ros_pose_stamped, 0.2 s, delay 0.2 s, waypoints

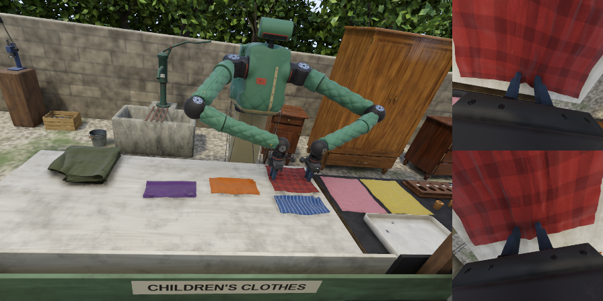R 628 9 813, 0 0 -100, 100 -1 0, 31. L 627 229 814, 0 0 -100, -100 2 0, 27. Base. Camera 1697 -454 1565, -86 14 -48, 9 99 12
right_pose: {position: {x: 0.6276, y: 0.0092, z: 0.8135}, orientation: {x: 0.712, y: 0.703, z: 0.000, w: 0.001}}
right_gripper: {position: 0.0308}
left_pose: {position: {x: 0.6267, y: 0.2292, z: 0.8135}, orientation: {x: -0.701, y: 0.713, z: -0.001, w: 0.000}}
left_gripper: {position: 0.0269}
base: {forward: 0.0000, left: 0.0000, turn_left: 0.000}

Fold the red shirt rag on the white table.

right_pose: {position: {x: 0.6269, y: 0.0080, z: 0.8092}, orientation: {x: 0.712, y: 0.702, z: 0.001, w: 0.000}}
right_gripper: {position: 0.0161}
left_pose: {position: {x: 0.6267, y: 0.2292, z: 0.8095}, orientation: {x: -0.701, y: 0.713, z: -0.001, w: 0.000}}
left_gripper: {position: 0.0168}
base: {forward: 0.0003, left: -0.0002, turn_left: 0.000}
